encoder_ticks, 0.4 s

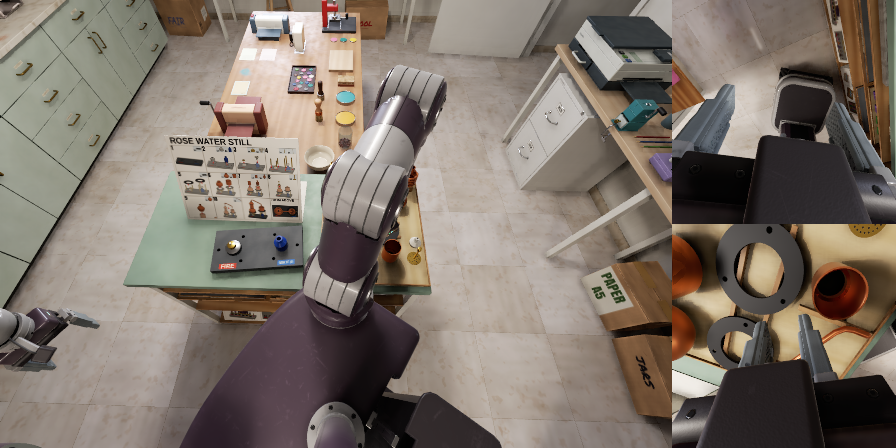R joints 82 24 45 113 -4 -13 40, 106 -478 123, 4 -18 -98, -88 45 -12, 30. L joints 3 41 22 76 0 41 -3, 523 216 198, 0 0 -100, 0 -100 0, 94. Torso joints 840. Base. Head -55 60. Camera -20 -57 880, 28 -41 -86, -82 -57 0
2979,2317,2561,3336,2002,1902,2500,30,2087,2510,2304,2916,2048,2511,2009,94,840,0,0,2048,1417,2728

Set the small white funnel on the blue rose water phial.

3140,2410,2533,3201,2043,1946,2161,30,2087,2510,2304,2916,2047,2511,2009,94,840,0,0,2048,1417,2728
